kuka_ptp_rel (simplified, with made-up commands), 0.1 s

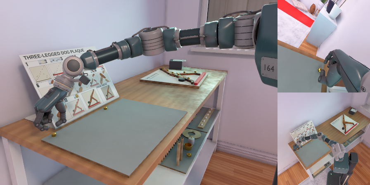R joints 81 41 -98 53 111 -41 -30, 707 -267 38, 1 2 -100, 84 54 1, 12, tips 17 28 106, 18 66 108, 6 43 74, -10 40 66, -22 39 60. Torso joints 652. Base. Camera 589 415 368, -25 -92 -31, -97 26 0

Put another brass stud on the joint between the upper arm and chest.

PTP_REL {A1 -0.61, A2 -0.20, A3 0.33, A4 -0.71, A5 0.29, A6 0.12, A7 -0.79}
GRIP(12.1)
